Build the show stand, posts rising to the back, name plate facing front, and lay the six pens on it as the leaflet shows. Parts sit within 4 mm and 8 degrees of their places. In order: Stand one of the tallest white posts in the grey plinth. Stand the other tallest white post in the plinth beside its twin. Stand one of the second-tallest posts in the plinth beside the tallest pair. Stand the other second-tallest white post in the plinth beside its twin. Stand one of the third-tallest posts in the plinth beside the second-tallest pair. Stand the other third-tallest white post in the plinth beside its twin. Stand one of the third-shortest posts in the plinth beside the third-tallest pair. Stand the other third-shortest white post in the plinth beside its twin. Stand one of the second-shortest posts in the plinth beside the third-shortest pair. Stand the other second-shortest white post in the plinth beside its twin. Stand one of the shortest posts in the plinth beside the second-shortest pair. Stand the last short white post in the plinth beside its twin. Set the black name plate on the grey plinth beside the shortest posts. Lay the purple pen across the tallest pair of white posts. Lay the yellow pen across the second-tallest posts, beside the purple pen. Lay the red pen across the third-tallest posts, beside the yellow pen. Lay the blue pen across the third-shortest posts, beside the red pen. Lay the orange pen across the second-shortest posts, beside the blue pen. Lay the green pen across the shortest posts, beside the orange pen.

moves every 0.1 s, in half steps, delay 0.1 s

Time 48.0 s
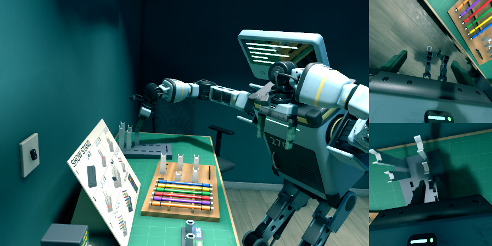C515 R448623650465593497490500599026e533574692 L576579499500600500448500585110e634543451

R519442461
R532452437499504498500
R543462416499506498500e482478478
R548474404500506500500e476476472
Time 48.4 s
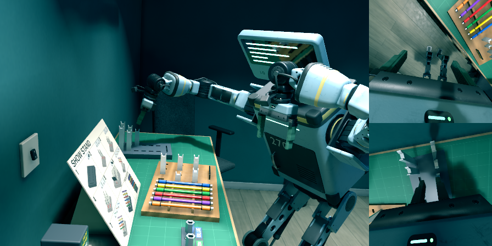C515 R453611640465594497492500600026e530571689 L576579499500600500448500585110e634543451

R548482401500506500500e473476467
R548492401501506497500e468476458
R550496400499506498500e468474454
R550500400499506498500e468474449
